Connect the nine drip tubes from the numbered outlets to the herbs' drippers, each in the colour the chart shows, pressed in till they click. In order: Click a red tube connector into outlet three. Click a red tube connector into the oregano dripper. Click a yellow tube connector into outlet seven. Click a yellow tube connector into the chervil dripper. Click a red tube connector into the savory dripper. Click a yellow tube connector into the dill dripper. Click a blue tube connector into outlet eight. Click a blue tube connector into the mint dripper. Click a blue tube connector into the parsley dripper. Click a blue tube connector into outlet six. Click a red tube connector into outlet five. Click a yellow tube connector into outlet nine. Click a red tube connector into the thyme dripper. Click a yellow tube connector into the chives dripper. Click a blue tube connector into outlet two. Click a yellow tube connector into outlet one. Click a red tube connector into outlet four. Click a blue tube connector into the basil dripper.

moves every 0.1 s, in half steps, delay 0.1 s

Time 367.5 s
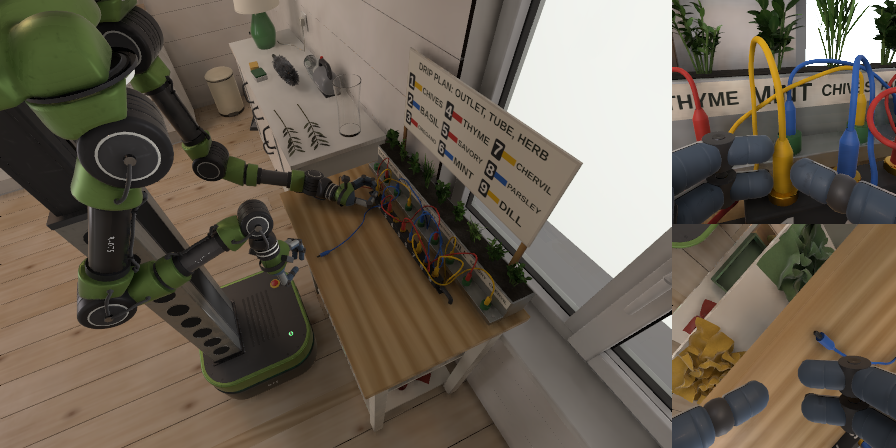C550 R459693374532587537520455587018t500482629i512517630m488517630e369645327 L521700452599503514514511402012t500514627i512484631m488486631e386661455

Lt500503501
L491498500t500503502
L478496498
L463496495
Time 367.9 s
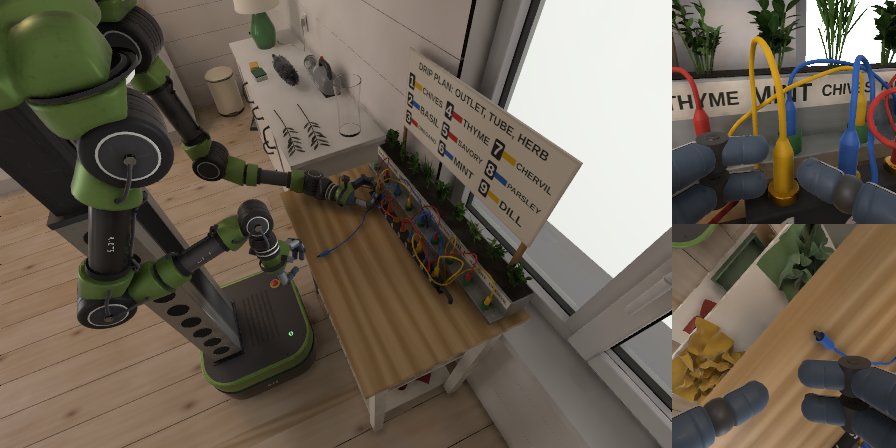C550 R459693374532587537520455587018t500482629i512517630m488517630e369645327 L520700452599503514514511402017t500517628i512483630m488483631e384661455

L451492492t500501501
L443492491t500496501i500505500m500505500
L439490492
L439486492499502503500t500495500i500505500m500505500
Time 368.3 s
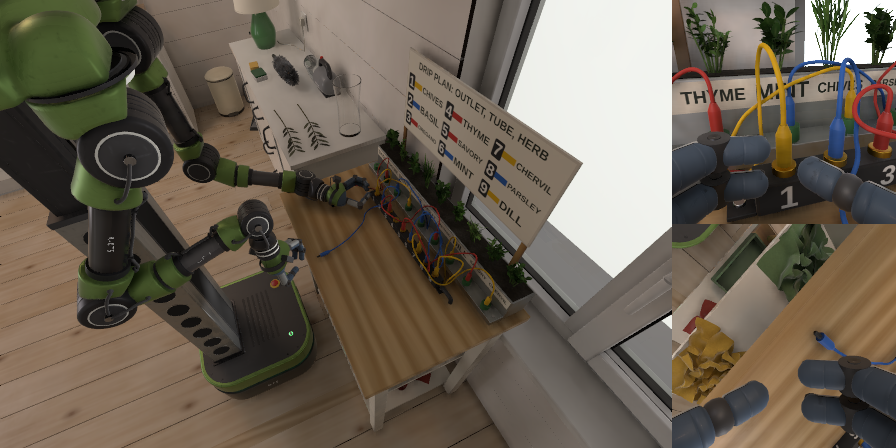C550 R459693374532587537520455587018t500482629i512517630m488517630e369645327 L512699450599503514514511402012t500515630i512486631m488486631e375662455

L439482492495506507500t500495500i500505500m500505500
L442470492491512516500t500495500i500505500m500505500
L445458495484518529500t500495500i500505500m500505500
L450442495484518542500t500495500i500505500m500505500
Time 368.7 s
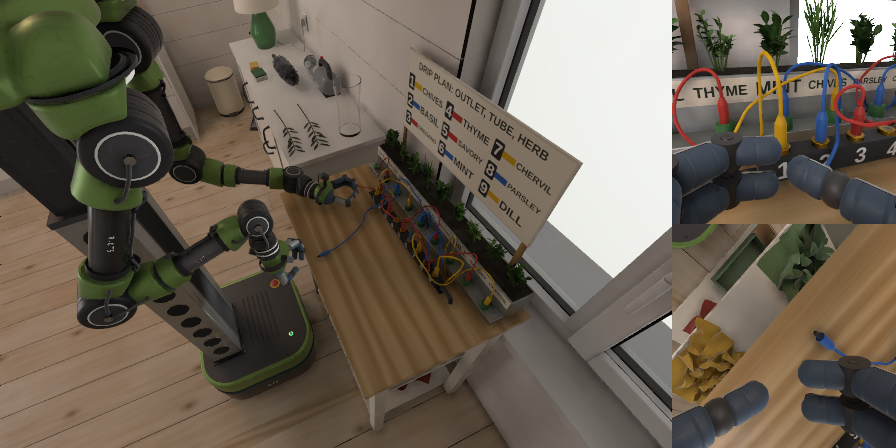C550 R459693374532587537520455587018t500482629i512517630m488517630e369645327 L503696449599510509509508401002t500510629i512491631m488491631e366661454

L457430496490514557500t500499500i500501500m500501500
R504500503502504499500 L461422496499506566500t500495497i500504498m500504498
R521500509508518494500 L462422500504492572500t500489492i500509495m500509495
R540502520516536487500 L455434506517482566500t500484487i500513492m500513492
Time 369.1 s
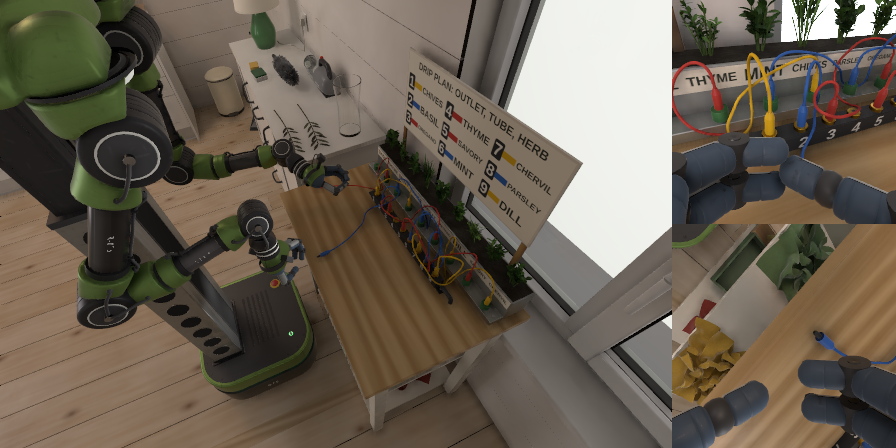C550 R459693374533587537521455587018t500482629i512517630m488517630e369645327 L495685447591541500498504400000t500505628i512495630m488495630e359661452

R557502531522552482500 L441458517536490542500t500488491i500510494m500510494
R566502547530562480500 L427484529555508518500t500493496i500506497m500506497
R560502575538566482500 L418504537565526504500t500498500i500502500m500502500
R545502603546566485500 L415516540570536499500t500502502i500499501m500499501
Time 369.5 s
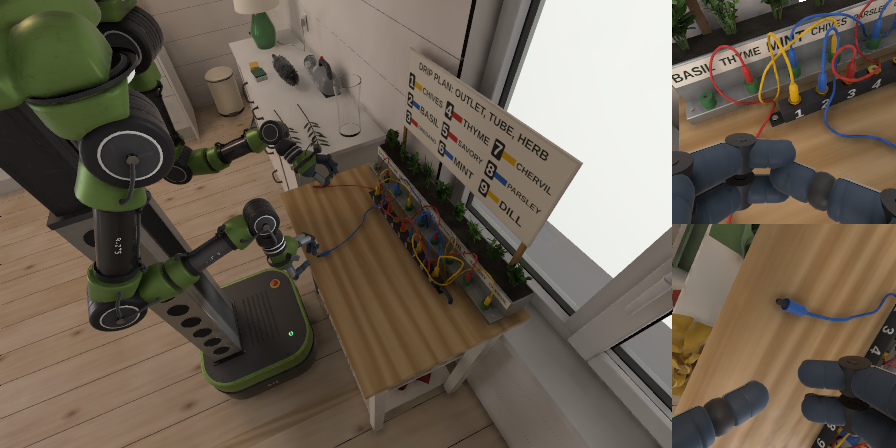C550 R470693380553577536539441570018t500482629i512517630m488517630e374647326 L485679451579559515498526404000t500501626i512497629m488498629e358661453

R523502624552564491500 L413522541571542501500t500503502i500498501m500498501
R504502631554562499500 L414524543570544504500
R490502627554562508500 L412524544568544509500
R485502621550564514500 L412526547567544515500
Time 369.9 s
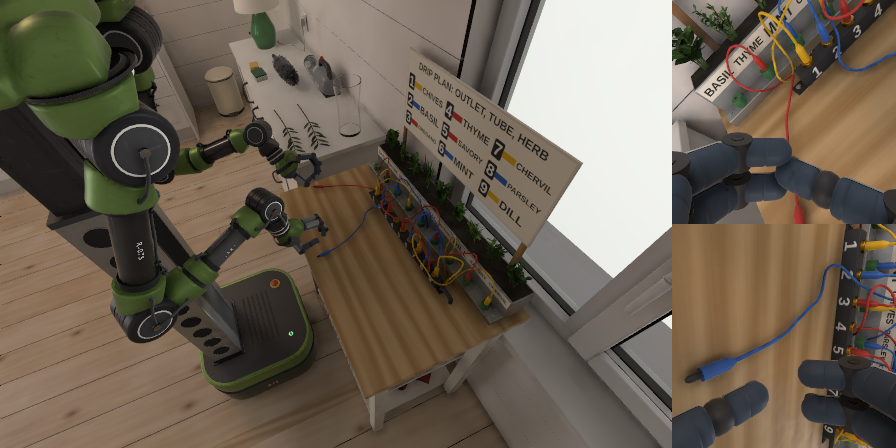C550 R474693400570564532556423531018t500482629i512517630m488517630e388652322 L470682458583552518477562425000t500504628i512495630m488495630e345657451

R484502615549564519500 L408526549565546520500m500501500
R486500609547564525500 L406526550562548524500i500501500
R487500604545564528500 L403526551559550530500t500499500
R488498597542564532500 L399526549554550535500t500499500
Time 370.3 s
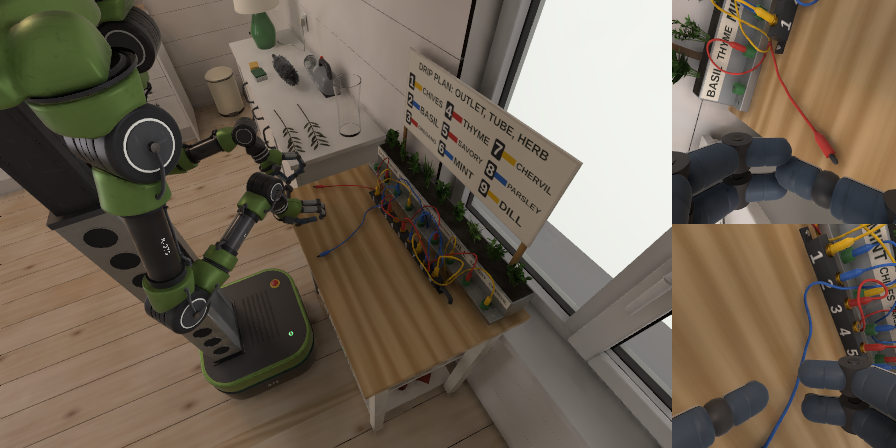C550 R472693420574564522567427486018t500482629i512517630m488517630e403657328 L454687467582555515453580463000t500504628i512496630m488496630e335653446

R490498591538566534500 L395526545551550541500t500501500
R490498589536566538500 L393524537546550544500i500499500m500500499
R492498588533564541500 L394518522540554545500t500505501i500496500m500496500
R493498585531564542500 L401510505532556544500t500511501i500490500m500490500
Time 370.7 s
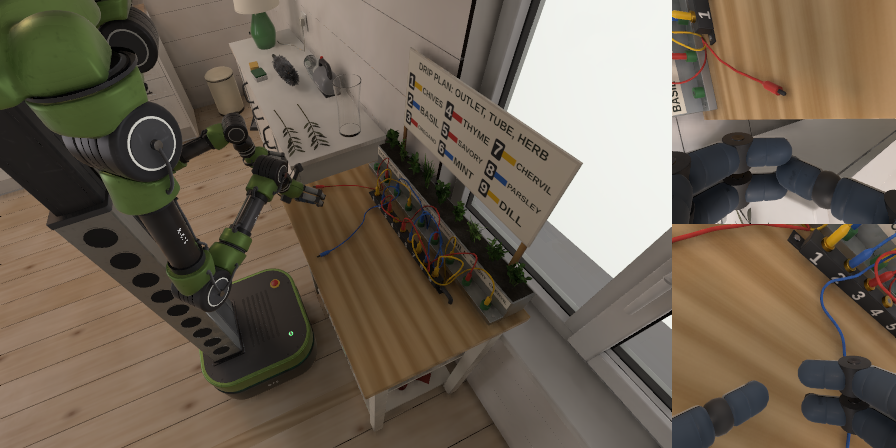C550 R470694435566574510566449445018t500482629i512517630m488517630e411661341 L436691474571569509430571504000t500505628i512495630m488496630e329649439

R496496582528564544500 L414504491526554541500t500513501i500488500m500488500
R495496580526564545500 L430502483519550535500
R496498577524564549500 L449500481512540527500
R496498577522562550500 L463500486509530520500
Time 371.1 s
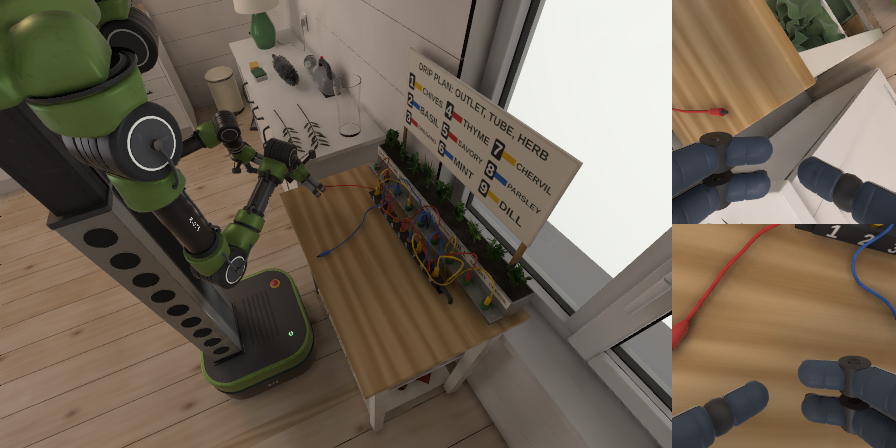C550 R469694449547588501549476416018t500482629i512517630m488517630e417662356 L422693472555583500423551537016t500518629i512484630m488484630e324646437

R497498576518562551500 L479500491507518512500
R496500574516562552500
R498502569512560553500
R497506563510554549500
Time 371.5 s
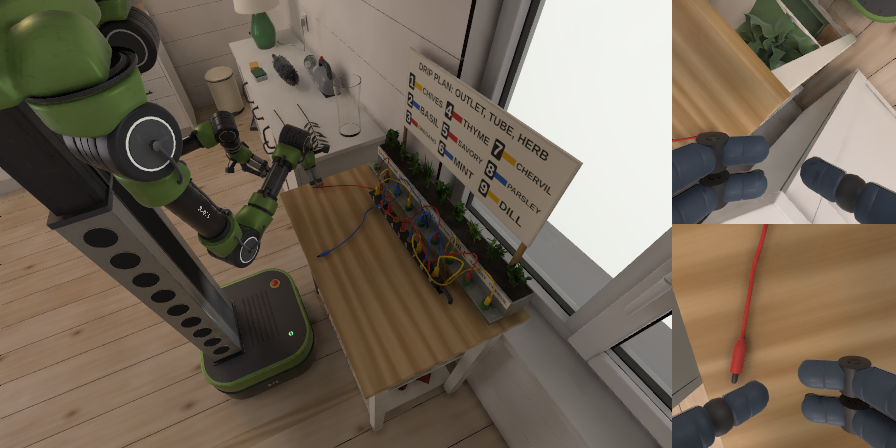C550 R468694462518598499518496402018t500482629i512517630m488517630e424660369 L418693471549587498424544547018t500518629i512483630m488483630e322645439

R499514550505542540500
R498520535504532529500
R499514519502518517500 L499498498
hold
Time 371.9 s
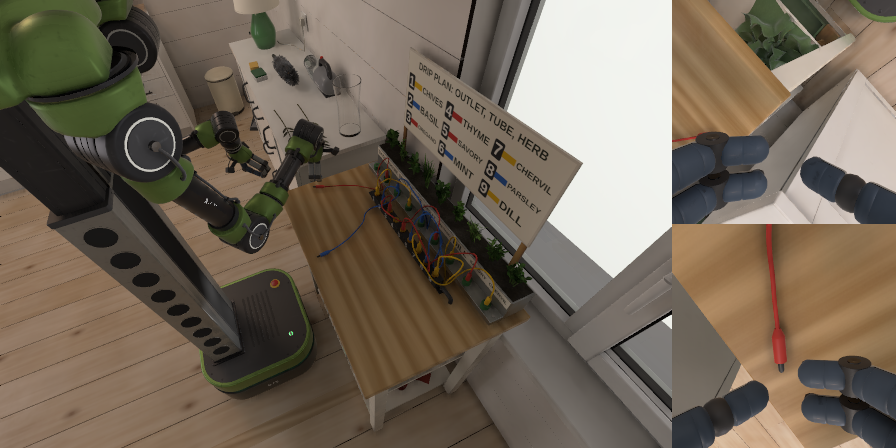C550 R467697471495600500494500400018t500482629i512517630m488517630e429657378 L418693471549587498424544547019t500518629i512483630m488483630e322645439

hold
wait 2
R499500498
R498502496
R500502496
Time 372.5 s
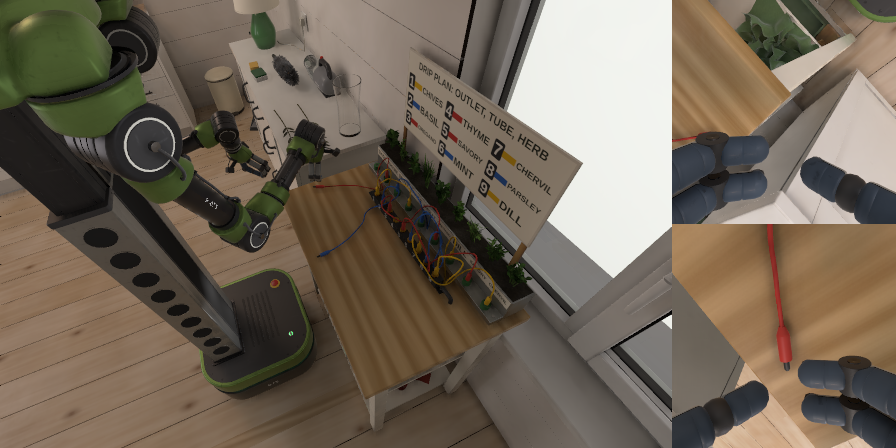C550 R467697472493600501492500400018t500482629i512517630m488517630e430657379 L418693471549587498424544547019t500518629i512483630m488483630e322645439

hold
hold
R499498498
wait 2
R504520498500498500500
R506542499500496500500
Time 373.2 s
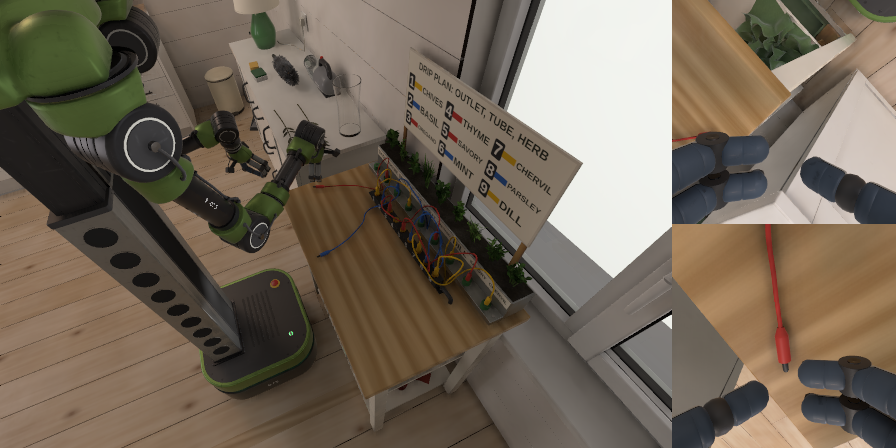C550 R467697471493600501492500400018t500482629i512517630m488517630e430657378 L418693471549587498424544547019t500518629i512483630m488483630e322645439

R508556498
R505558497
R504550498500498500500
R501544497
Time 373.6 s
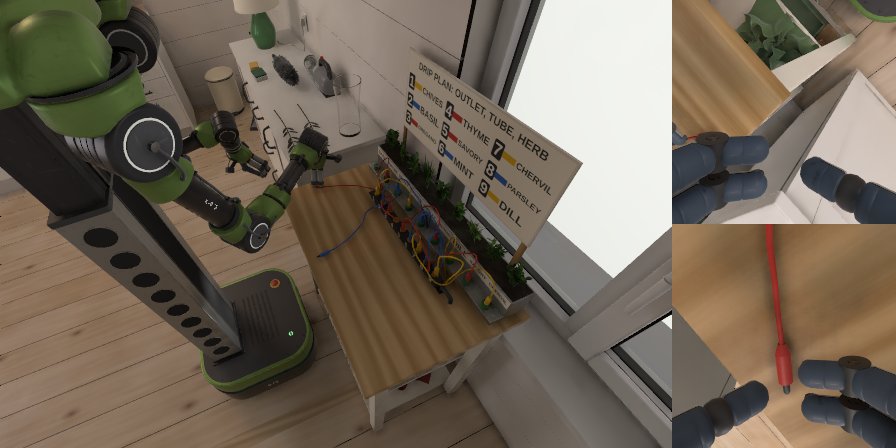C550 R468707471493600500494500400018t500482629i512517630m488517630e430657378 L418693471549587498424544547019t500518629i512483630m488483630e322645439

R499536498
R499530498
R499520498
hold
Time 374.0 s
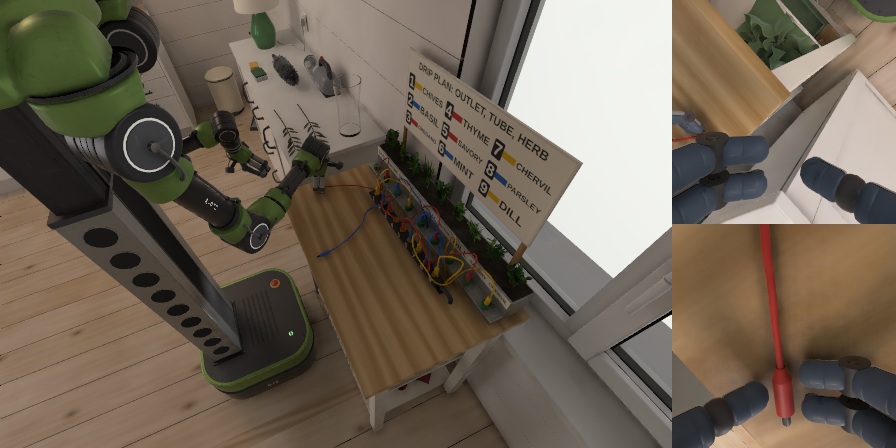C550 R469713471493600500495500400018t500482629i512517630m488517630e430657378 L418693471549587498424544547019t500518629i512483630m488483630e322645439

Rt500499501
Rt500502501i500496500m500496500
R500506496t500503501m500495500
Rt500503501i500496500
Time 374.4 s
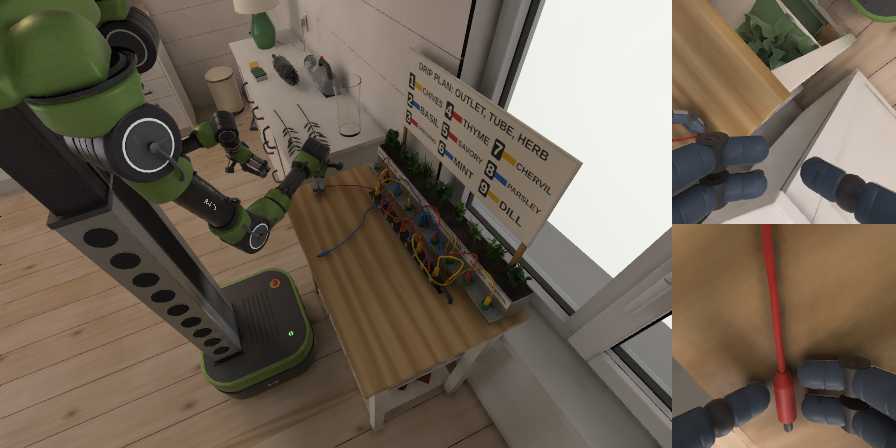C550 R469713471493600501495500400016t500483628i512516630m488516630e430657378 L418693471549587498424544547019t500518629i512483630m488483630e322645439

Rt500503501i500496500m500495500
Rt500503501i500496500m500495500
Rt500499501i500496500m500500501
Rt500502499i500498499m500498498
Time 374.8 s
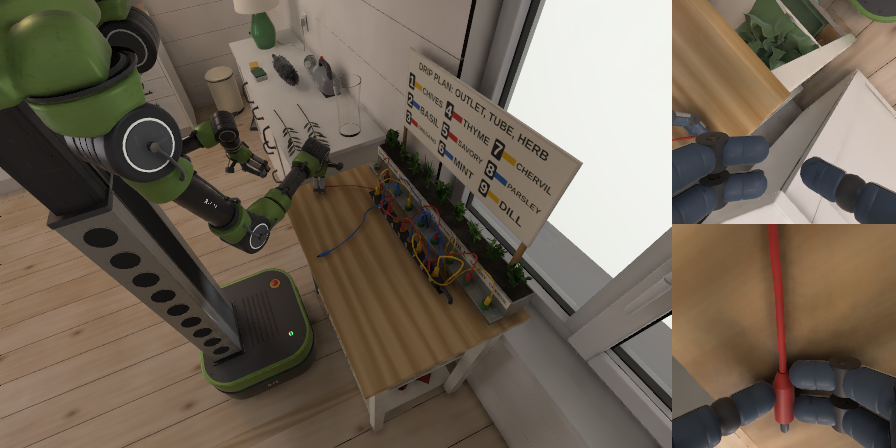C550 R469713472493600501495501400008t500487628i512511630m488511631e430657378 L418693471549587498424544547019t500518629i512483630m488483630e322645439

Rt500509494i500494496m500493495
Rt500515489i500490493m500488492
Rt500516489i500489493m500487492
R499504498t500514491i500488494m500487493
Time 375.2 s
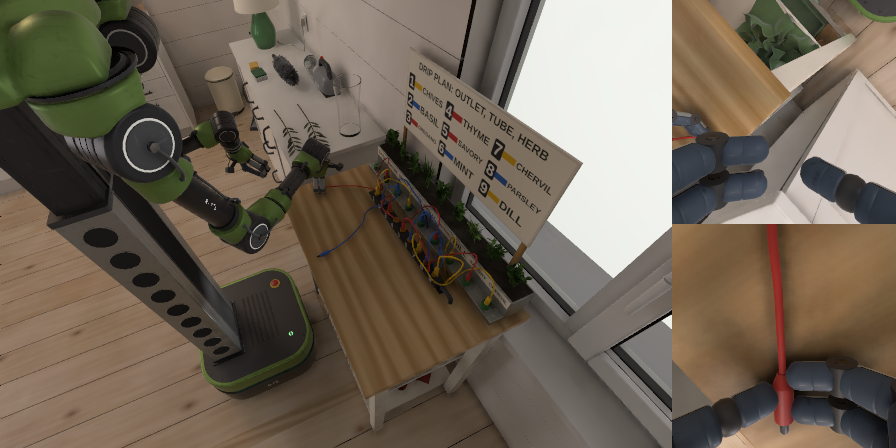C550 R469713471493600501495500400005t500488626i512510629m488510629e430657378 L418693471549587498424544547019t500518629i512483630m488483630e322645439

hold
R499504498
hold
R499502498
R499496498
R499486498
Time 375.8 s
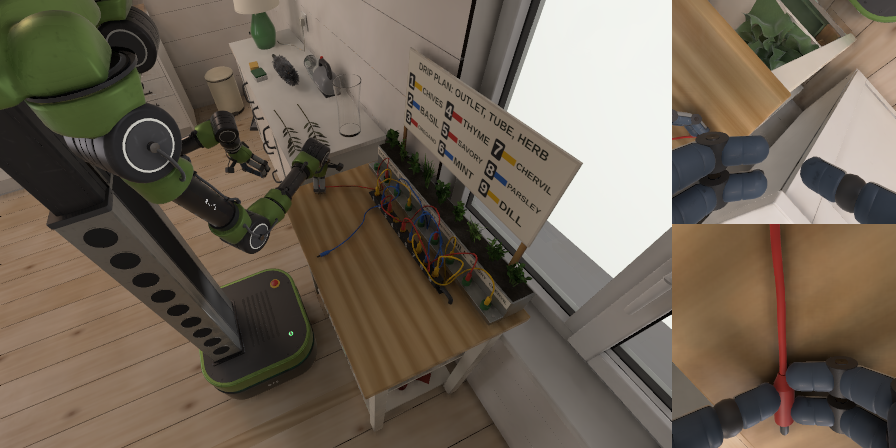C550 R469713471493600500495500400004t500489626i512510629m488510629e430657378 L418693471549587498424544547019t500518629i512483630m488483630e322645439

R499476498
R499466498
R499460498
R499460498
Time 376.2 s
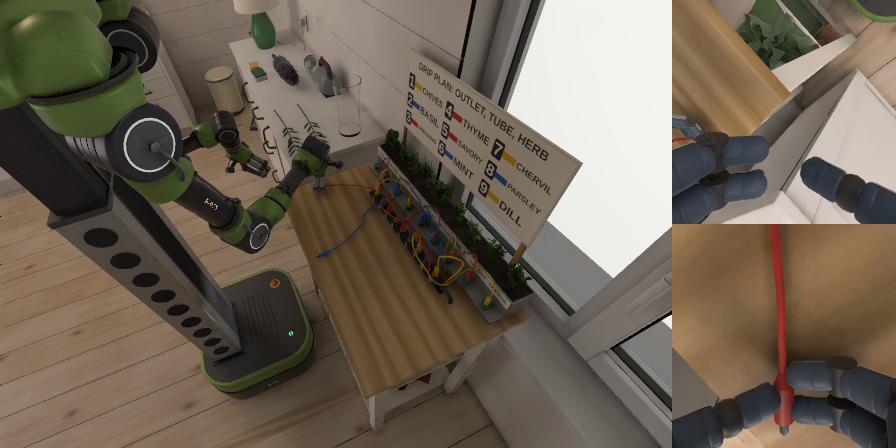C550 R469710471493600500495500400004t500489626i512510630m488510630e430657378 L418693471549587498424544547019t500518629i512483630m488483630e322645439

R499470498
hold
R499494498
hold
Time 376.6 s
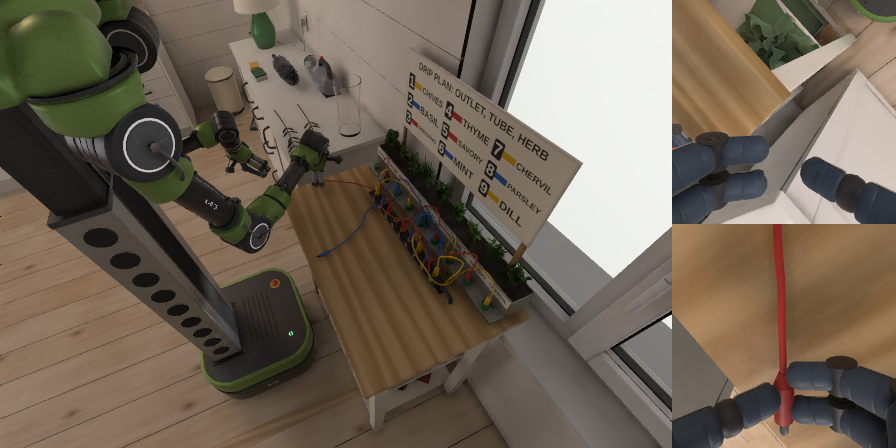C550 R469705471493600500495500400004t500489626i512510630m488510630e430657378 L418693471549587498424544547019t500518629i512483630m488483630e322645439

hold
R499468498
R499434498503496496500
R504398491512484485500
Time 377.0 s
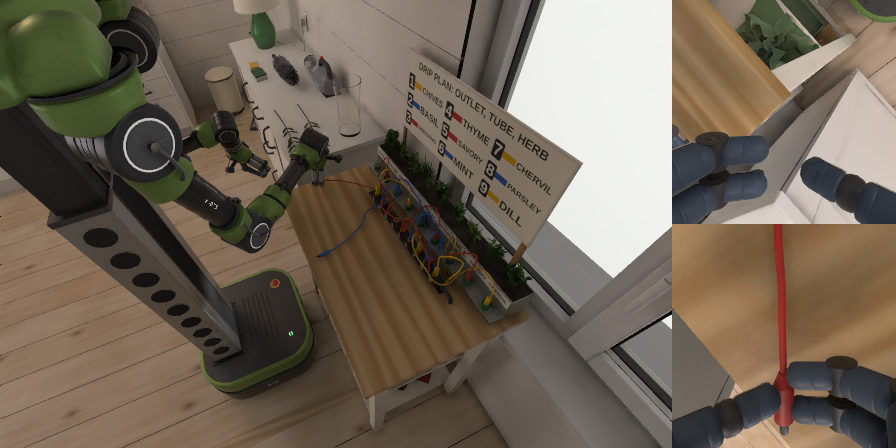C550 R469703471493600500495500400004t500490626i512510630m488510630e430657378 L418693471549587498424544547019t500518629i512483630m488483630e322645439

R513384477519472472500
R535390450520468465500
R558410426517472464500
R577438407509476466500
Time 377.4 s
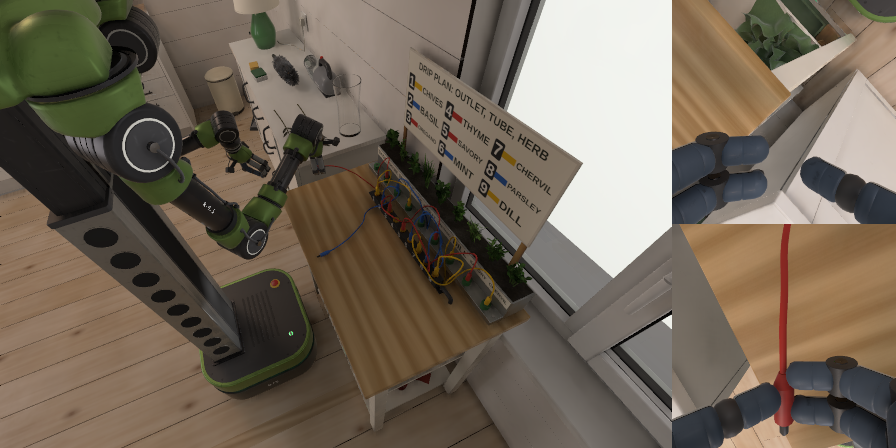C550 R473684467508599510510510401004t500490626i512510630m488510630e429658374 L418693471549587498424544547019t500518629i512483630m488483630e322645439

R588460397504480469500
R592472392499484469500
R594478391498486470500
R595478393496486471500
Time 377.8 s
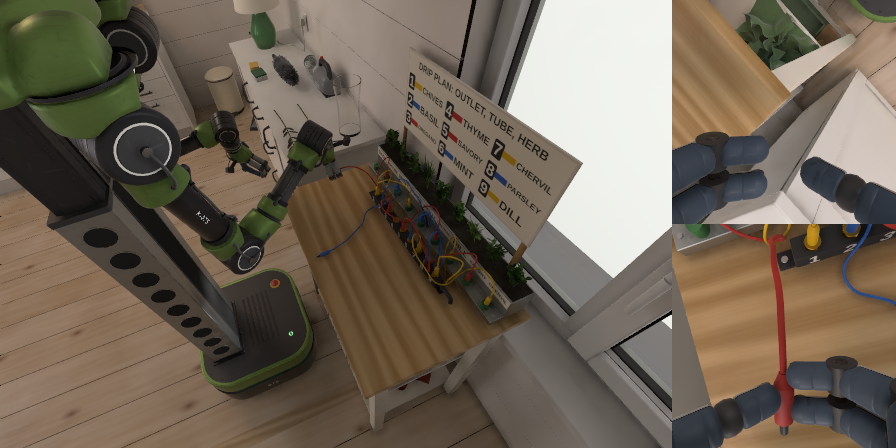C550 R488677450525596515524509403004t500490626i512510630m488510630e427660365 L418693471549587498424544547019t500518629i512483630m488483630e322645439

R598480394494486472500
R604482402493486474500
R609486411493486474500
R604490427500488466500
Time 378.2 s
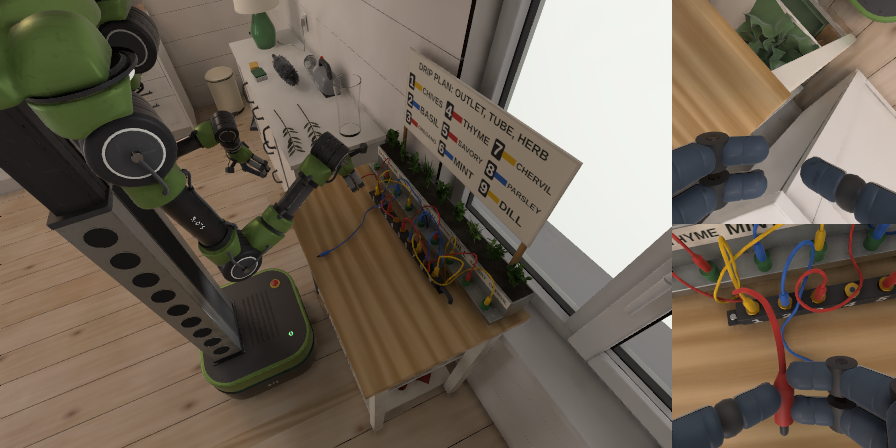C550 R506674432539591516533502406004t500490626i512510630m488510630e427661361 L418693471549587498424544547019t500518629i512483630m488483630e322645439

R597496444509490457500
R583504460519494442500
R577514470525498432500
R568532480523502424500
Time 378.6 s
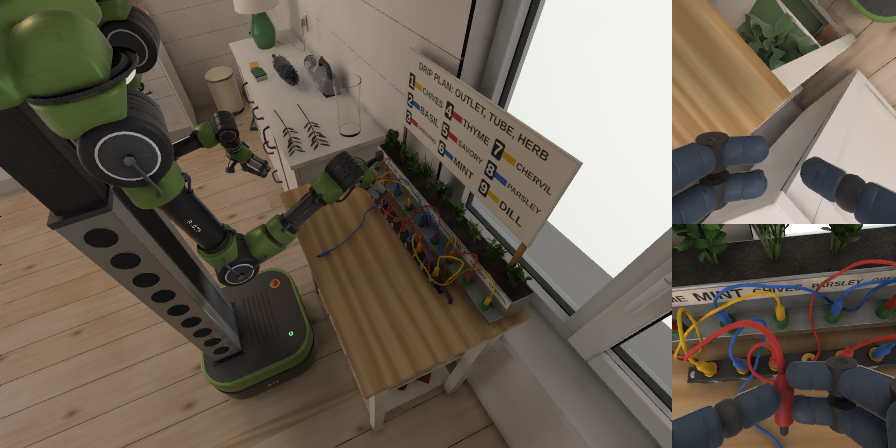C550 R523673423560577524538499408004t500490626i512510630m488510630e426661358 L418693471549587498424544547019t500518629i512483630m488483630e322645439

R561548483520504422500
R542556489520502426500
R524556490523496433500
R510552493524496442500
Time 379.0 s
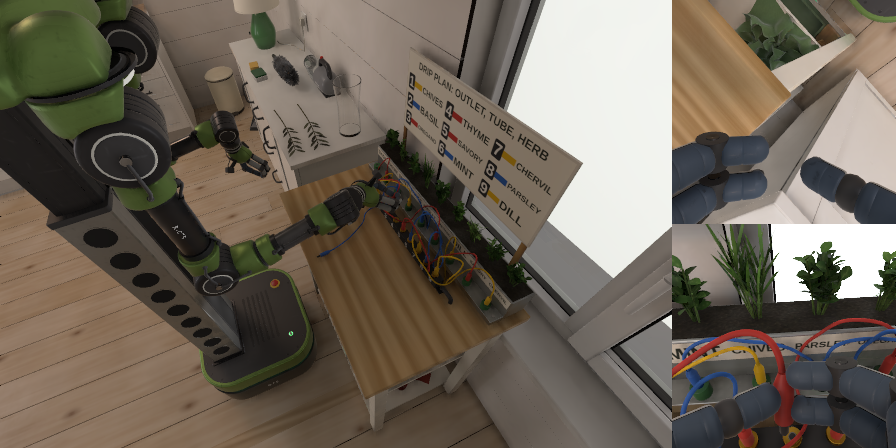C550 R533680422585541532537494407004t500490626i512510630m488510630e415662352 L418693471549587498424544547019t500518629i512483630m488483630e322645439

R503548494517502450500
R503540496512510458500
R502532499506510468500
R502524499504508478500
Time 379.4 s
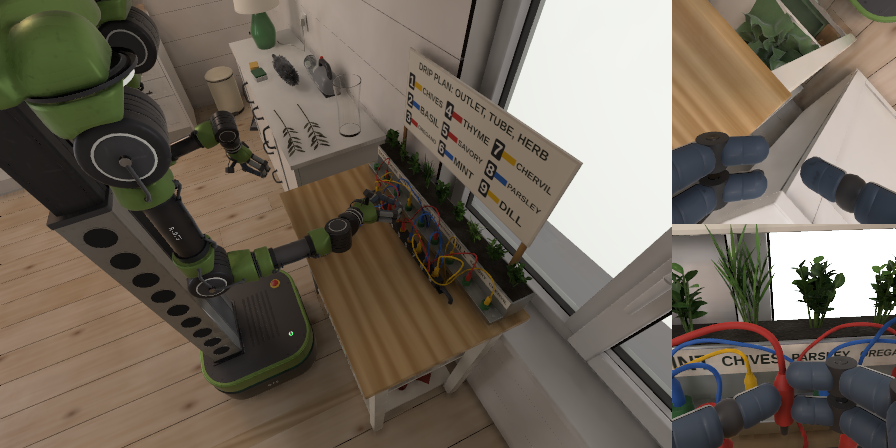C550 R534687421593512533534494406004t500490626i512510630m488510630e411662351 L418693471549587498424544547019t500518629i512483630m488483630e322645439

hold
R499504498
R499498498499502498500
hold
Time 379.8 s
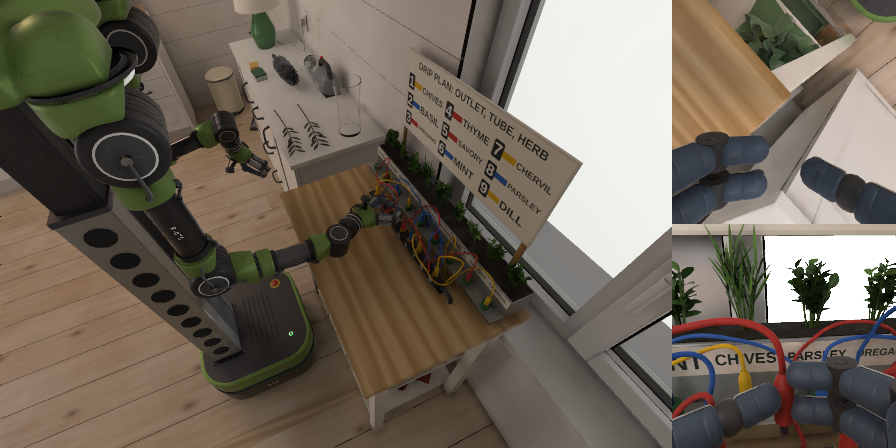C550 R535689421595505531531492405004t500490626i512510630m488510630e412662351 L418693471549587498424544547019t500518629i512483630m488483630e322645439

hold
hold
R498500501
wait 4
R502510504500504500500
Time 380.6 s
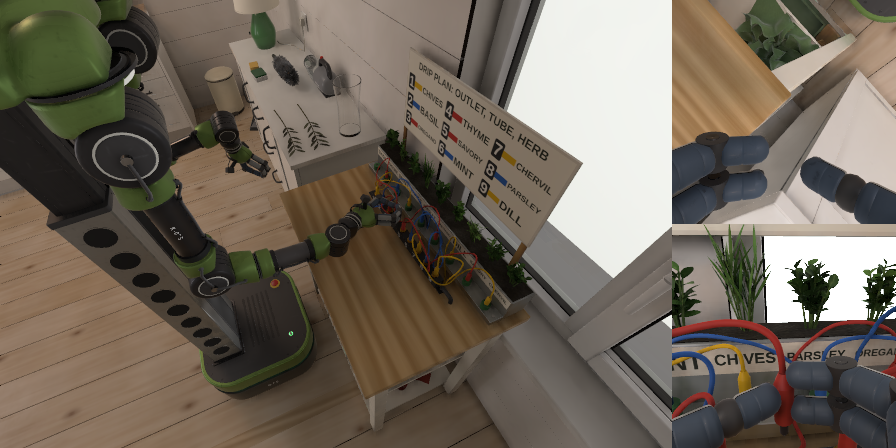C550 R535689421595505530531492405004t500490626i512510630m488510630e412662351 L418693471549587498424544547019t500518629i512483630m488483630e322645439

R503522505501508502500
R504530507501508502500
R503530505
R501524502
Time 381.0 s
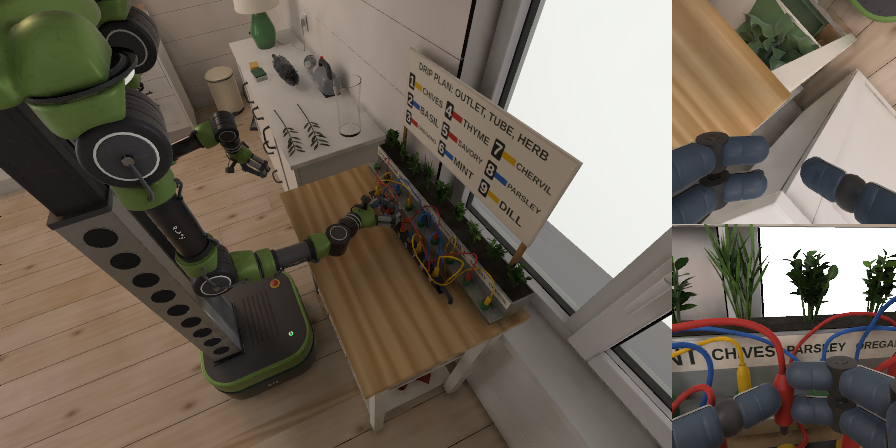C550 R535692422596505527528492404004t500490626i512510630m488510630e414662351 L418693471549587498424544547019t500518629i512483630m488483630e322645439

R497518499
R493510495
R490504489
R484504483
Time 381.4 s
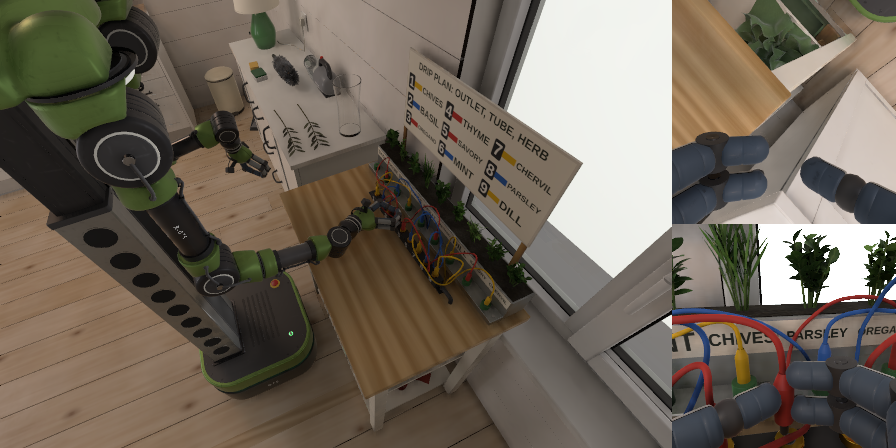C550 R535696422596506527527492404004t500490626i512510630m488510630e415662352 L418693471549587498424544547019t500518629i512483630m488483630e322645439

R482504478
R475508475
R475510475
R473510478
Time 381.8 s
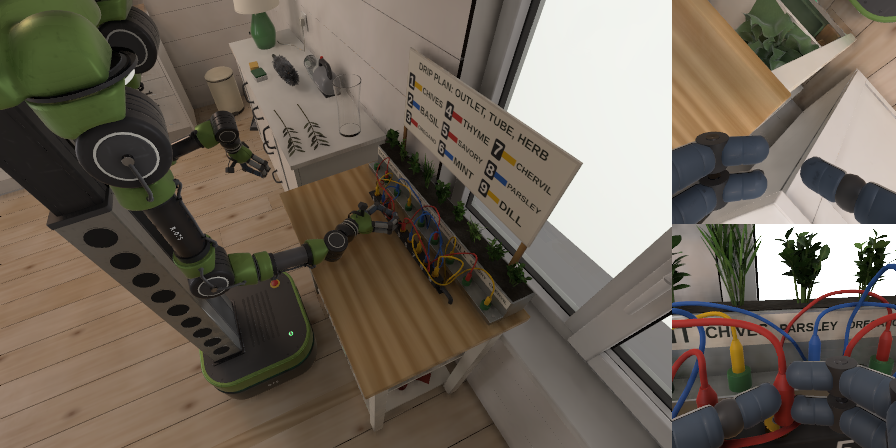C550 R532697419596506527527492404004t500490626i512510630m488510630e411662350 L418693471549587498424544547019t500518629i512483630m488483630e322645439

R475506484
R484494491
R495482498
R507470505
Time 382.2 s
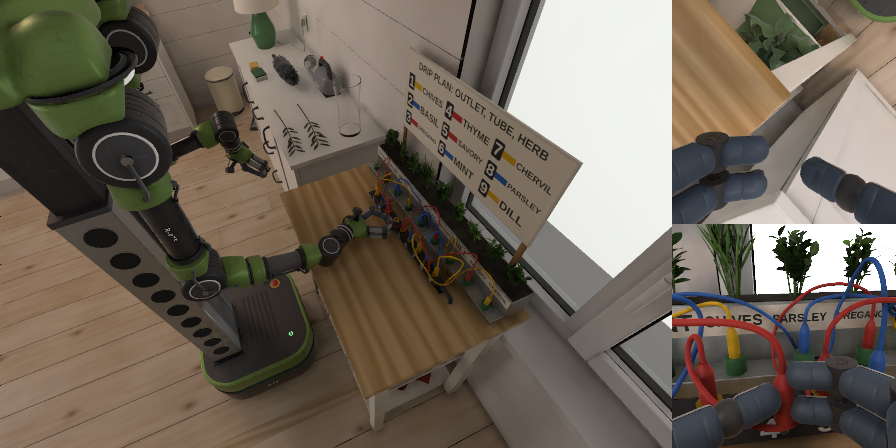C550 R528698416596506527527492404004t500490626i512510630m488510630e407661349 L418693471549587498424544547019t500518629i512483630m488483630e322645439

R513464511
R520468517
R525478521
R527494522
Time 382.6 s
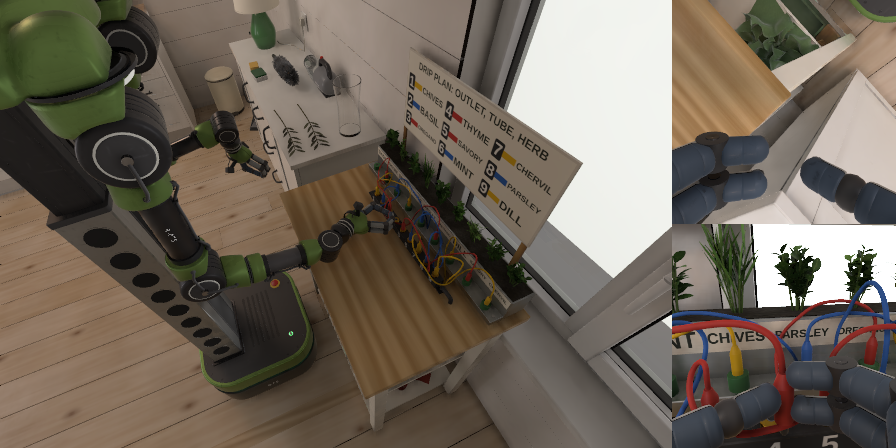C550 R531692418596506527527492404004t500490626i512510630m488510630e409661349 L418693471549587498424544547019t500518629i512483630m488483630e322645439

R524506519
R516508514
R508504507
hold
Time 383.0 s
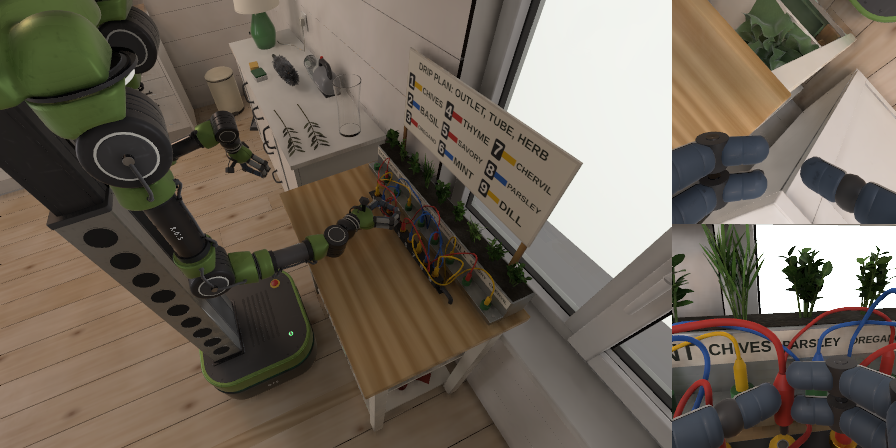C550 R534693420596506526527492404004t500490626i512510630m488510630e412662351 L418693471549587498424544547019t500518629i512483630m488483630e322645439

hold
hold
hold
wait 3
R498508501503500496500
